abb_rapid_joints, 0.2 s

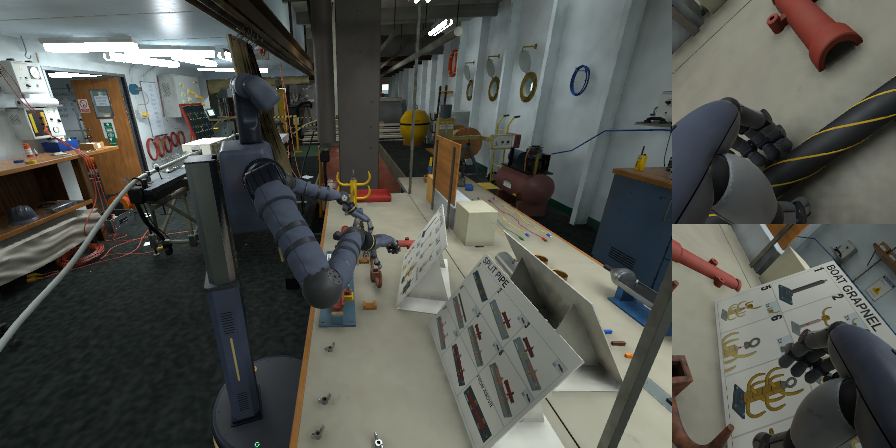R joints 20 55 -53 128 3 -45 45, 469 -141 152, 40 9 -91, 77 51 38, 63, tips 15 8 125, 21 86 125, 4 86 125, -13 86 122, -28 88 109. L joints 36 51 -51 66 83 -37 -25, 586 389 15, -2 -5 -100, -93 38 0, 45, tips 15 -17 124, 21 -77 125, 4 -77 125, -12 -77 122, -27 -80 109. Torso joints 789. Base. Camera 12 -1102 708, 26 89 -37, 96 -29 -3
T_ROB_R: MoveAbsJ [20.1,54.8,-53.2,128.1,2.9,-45.0,44.7], vmax, fine, tool0;
T_ROB_R: g_MoveTo 63.4;
T_ROB_R: Set_thumb [14.8,7.7,124.5];
T_ROB_R: Set_index [20.9,86.3,124.9];
T_ROB_R: Set_middle [3.8,85.8,125.4];
T_ROB_R: Set_ring [-12.7,86.2,121.5];
T_ROB_R: Set_little [-27.7,88.3,109.3];
T_ROB_L: MoveAbsJ [35.9,51.2,-51.5,65.7,82.7,-36.6,-24.9], vmax, fine, tool0;
T_ROB_L: g_MoveTo 44.8;
T_ROB_L: Set_thumb [15.1,-17.0,124.0];
T_ROB_L: Set_index [21.0,-77.0,125.4];
T_ROB_L: Set_middle [4.1,-76.7,125.3];
T_ROB_L: Set_ring [-12.4,-77.3,121.7];
T_ROB_L: Set_little [-27.5,-79.6,109.4];
Set_torso [788.7];
Set_base [0.0,0.0,0.0];

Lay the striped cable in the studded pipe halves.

T_ROB_R: g_MoveTo 63.1;
T_ROB_R: Set_thumb [14.6,7.2,124.7];
T_ROB_R: Set_index [20.9,85.6,125.1];
T_ROB_R: Set_middle [3.8,86.0,125.4];
T_ROB_R: Set_ring [-12.7,86.3,121.5];
T_ROB_R: Set_little [-27.7,88.9,109.1];
T_ROB_L: MoveAbsJ [35.9,51.2,-51.5,65.6,82.7,-36.6,-24.9], vmax, fine, tool0;
T_ROB_L: g_MoveTo 40.5;
T_ROB_L: Set_thumb [15.1,-21.0,124.0];
T_ROB_L: Set_index [21.0,-73.0,125.4];
T_ROB_L: Set_middle [4.1,-72.7,125.3];
T_ROB_L: Set_ring [-12.4,-73.3,121.7];
T_ROB_L: Set_little [-27.5,-76.6,109.4];
Set_base [-0.2,0.0,0.0];
